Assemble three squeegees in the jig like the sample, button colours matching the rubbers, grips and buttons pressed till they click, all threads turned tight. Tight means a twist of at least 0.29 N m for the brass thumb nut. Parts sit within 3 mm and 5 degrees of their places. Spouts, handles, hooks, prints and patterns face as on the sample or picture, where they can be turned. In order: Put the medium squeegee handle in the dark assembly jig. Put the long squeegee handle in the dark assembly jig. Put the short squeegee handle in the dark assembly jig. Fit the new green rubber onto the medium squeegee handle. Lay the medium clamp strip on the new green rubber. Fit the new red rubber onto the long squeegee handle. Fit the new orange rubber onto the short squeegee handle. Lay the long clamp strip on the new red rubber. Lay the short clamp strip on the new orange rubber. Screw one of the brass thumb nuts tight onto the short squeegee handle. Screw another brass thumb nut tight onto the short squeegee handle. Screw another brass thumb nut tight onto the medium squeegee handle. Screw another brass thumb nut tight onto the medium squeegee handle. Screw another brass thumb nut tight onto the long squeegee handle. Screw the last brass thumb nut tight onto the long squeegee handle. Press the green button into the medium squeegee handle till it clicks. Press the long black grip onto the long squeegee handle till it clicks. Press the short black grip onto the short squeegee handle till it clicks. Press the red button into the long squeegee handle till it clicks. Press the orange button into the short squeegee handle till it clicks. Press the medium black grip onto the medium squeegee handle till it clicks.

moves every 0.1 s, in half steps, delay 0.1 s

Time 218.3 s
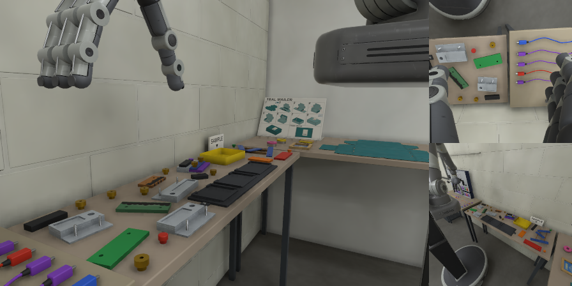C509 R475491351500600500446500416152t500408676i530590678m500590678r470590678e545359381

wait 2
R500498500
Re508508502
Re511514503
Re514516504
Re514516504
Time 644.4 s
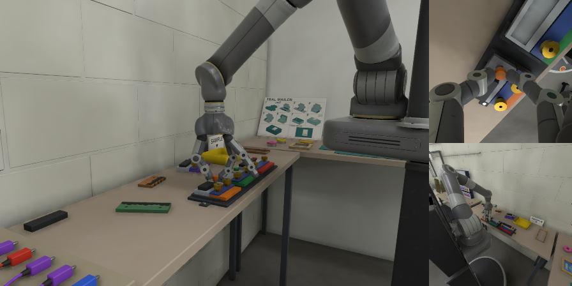C509 R504554457503600500600497505014t500480676i530611668m500518678r470611667e569427413

R498504501
R500506500
R500508500
R500508500
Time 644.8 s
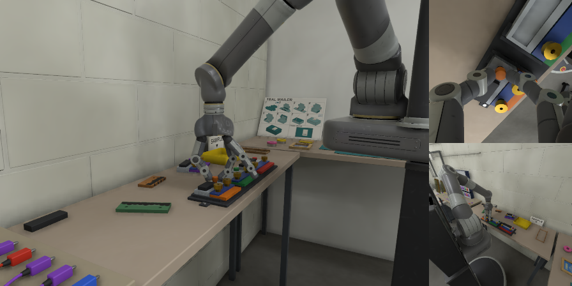C509 R504555457503600500600497505014t500480676i530611668m500518678r470611667e569428413

hold
R501502502
hold
hold
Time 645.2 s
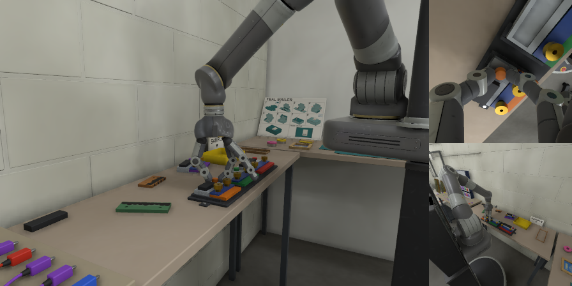C509 R504556457503600500600497505014t500480676i530611668m500518678r470611667e568428413

Rt500502499m500496498
Rt500501500m500499500
Rt500499500m500501500
Rt500498500m500502500
Rt500496500m500503500
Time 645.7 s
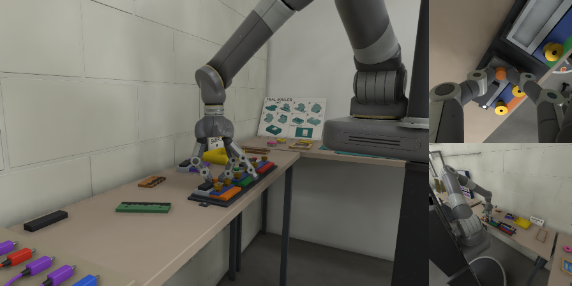C509 R504556457503600500600497505015t500480676i530611668m500519679r470611667e568428413

Rt500495500m500504500
Rt500494500i500507495r500507495
Rt500495500i500510493r500510493
Rt500496500i500511492r500511492
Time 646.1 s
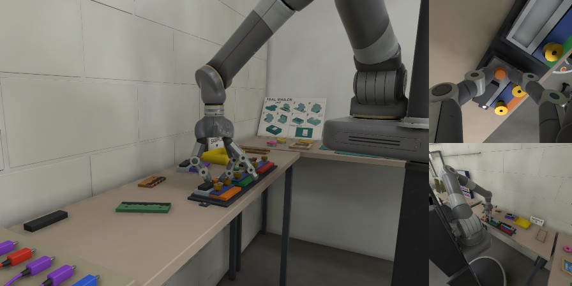C509 R504556457503600500600497505023t500476676i530612667m500523679r470612667e568428413

Rt500497500i500507494r500507494
R500498500t500499500i500504496r500504497
R500492500t500501500r500502498
R500488500i500502498
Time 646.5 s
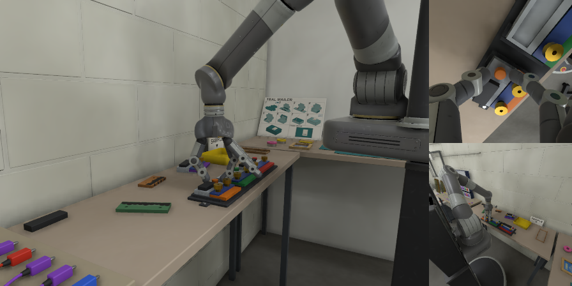C509 R504556457503600500600497505027t500473676i530622659m500523679r470622660e568428413

R502486499
R503488501501500502500t500501500
R503494501
hold
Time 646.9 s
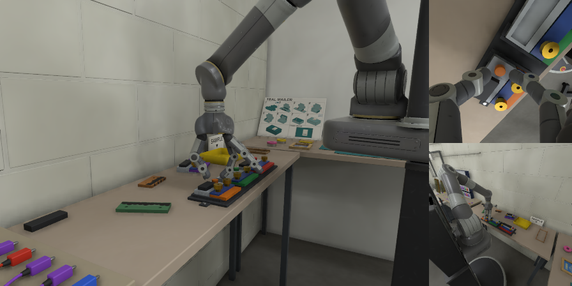C509 R504554457503600500600497505026t500474676i530624657m500523679r470625657e570427413

hold
R500500500t500503500m500495499
Rt500504500m500494499
R500502500m500494500
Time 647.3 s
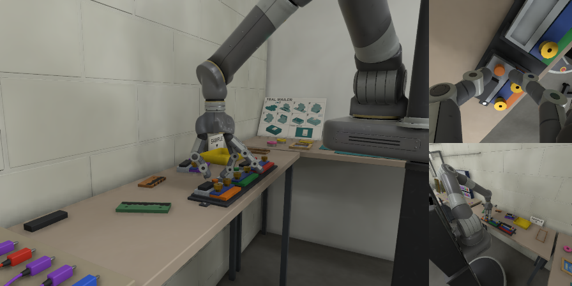C509 R504553457502600500600498505023t500475676i530624657m500521678r470625657e570427413

Rt500504500m500495500
R500502500t500504500m500495500
R500504500t500504500m500495500
R500508500t500504500m500495500
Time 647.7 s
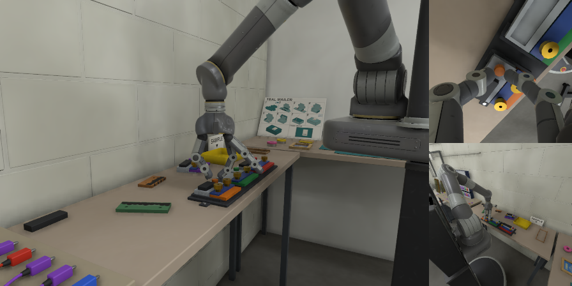C509 R504554457502600500600498505012t500480675i530624657m500515678r470625657e570427413

R500514500t500504500m500495500
R502516499t500504500m500495500
R502518499t500503499m500493498r500499501
R500524500t500503499i500497503m500492497r500497503
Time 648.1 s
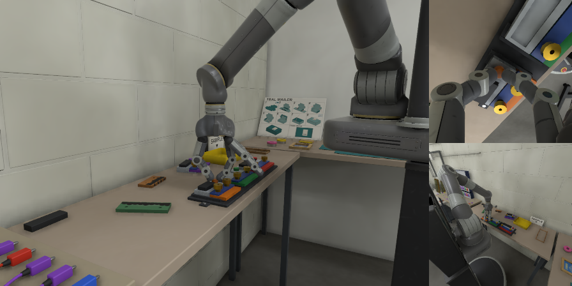C509 R504556457502600500600498505005t500483676i530624657m500511678r470625657e569428413

R499528498r500495504
R499528498i500496504m500493498r500497503
Ri500496504r500498502
Ri500496503r500497502
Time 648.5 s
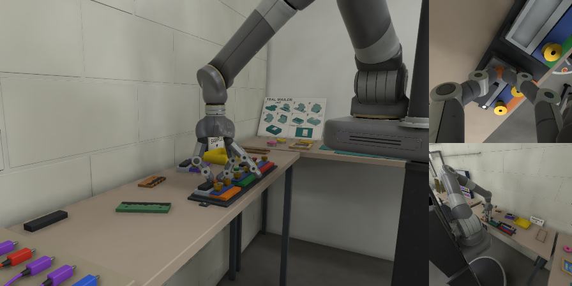C509 R504556457502600500600498505006t500483675i530621660m500512676r470621660e568428413

Ri500499500r500499500
hold
R502530499
R502532499
hold
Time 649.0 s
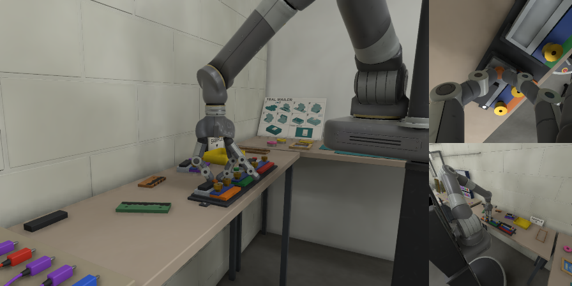C509 R504556457501600500600499505006t500483675i530614666m500512676r470615665e568428413

hold
R502520499t500502500i500503498m500496500r500503498
R502504499t500500501i500501500m500499500r500501500
R502474499t500499500m500501500
R500440500t500497500m500503500
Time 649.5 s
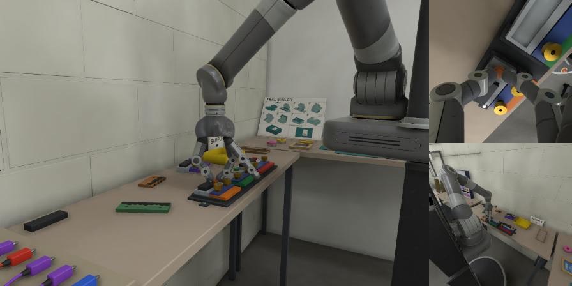C509 R504555457502600500600498505006t500482675i530615665m500512676r470615665e569428413

R500418500t500492500i500504497m500510501r500503497
R500420500t500483501i500507495m500519502r500506495
R500442500t500476501i500507494m500526502r500507494
R500464500t500472500i500505495m500529501r500506495
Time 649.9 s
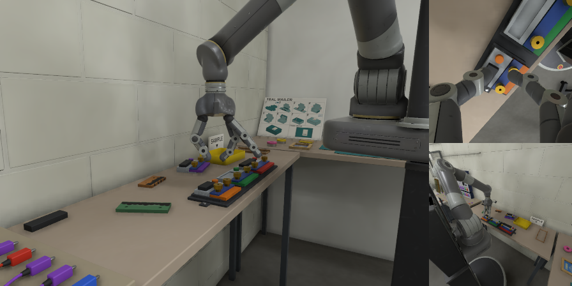C509 R504539457502600500600498505030t500472676i530620661m500525677r470619662e576420415

R500484500t500472500i500505496m500528500r500504496
Rr500503498
Ri500503497
R500500500i500504496m500504500
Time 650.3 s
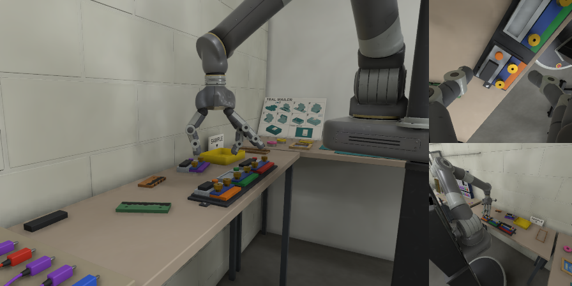C509 R504536457502600500600498505089t500444676i530621660m500555678r470625657e579418416

R501500502i500504496
Ri500503497 B500500497
Rt500499500i500503497 B500500490
B500500481
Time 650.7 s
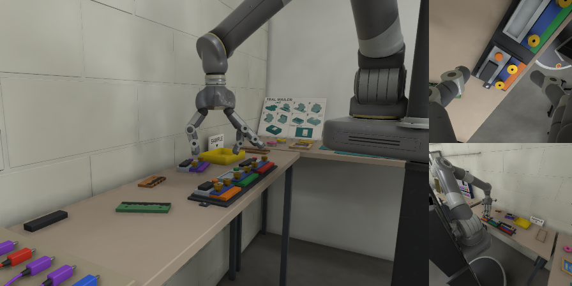C509 R504536458502600500600498504094t500441676i530620661m500558678r470625657e578418416

Ri500503497 B500500473
R499500503i500503497 B500500466
Ri500506494 B500500459
B500500452
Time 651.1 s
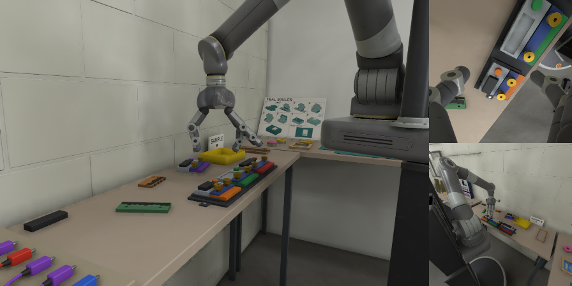C509 R505536470502600500600498495094t500440676i530617663m500558678r470625657e575418421

B500500447
R501500502 B500500441
B500500436
B500500431
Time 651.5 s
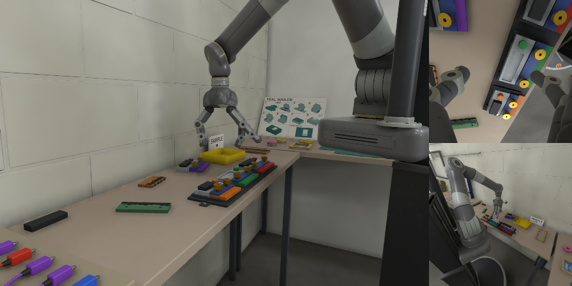C509 R509536492502600500598498478094t500440676i530619662m500558678r470625657e570418431

B500500427
R501500502500502500500 B500500424
B500500422
B500500420
